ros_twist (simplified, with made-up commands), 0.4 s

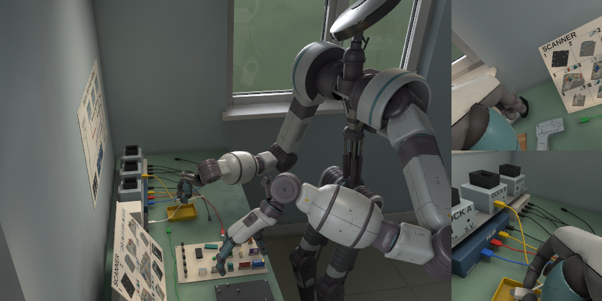R 541 -388 812, 38 -6 -92, -21 -98 -2, 0, tips 22 42 133, 29 70 136, 9 56 79. L 604 274 1051, 0 0 -100, -100 0 0, 119, tips 21 14 152, 30 -130 154, 6 -130 154. Base. Camera 1069 1058 1911, -40 -78 -49, -89 46 1

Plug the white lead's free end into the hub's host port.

right_twist: {linear: {x: 0.143, y: -0.128, z: -0.094}, angular: {x: -0.01, y: 0.02, z: -0.57}}
right_gripper: {position: 0.000}
right_thumb: {thumb_x: 0.003, thumb_y: 0.002, thumb_z: -0.001}
right_index: {index_x: 0.000, index_y: 0.000, index_z: 0.000}
right_middle: {middle_x: 0.000, middle_y: 0.000, middle_z: 0.000}
left_twist: {linear: {x: 0.000, y: 0.000, z: 0.000}, angular: {x: 0.00, y: 0.00, z: 0.00}}
left_gripper: {position: 0.119}
left_thumb: {thumb_x: 0.000, thumb_y: 0.000, thumb_z: 0.000}
left_index: {index_x: 0.000, index_y: 0.000, index_z: 0.000}
left_middle: {middle_x: 0.000, middle_y: 0.000, middle_z: 0.000}
cmd_vel: {linear: {x: 0.000, y: 0.000}, angular: {z: 0.000}}
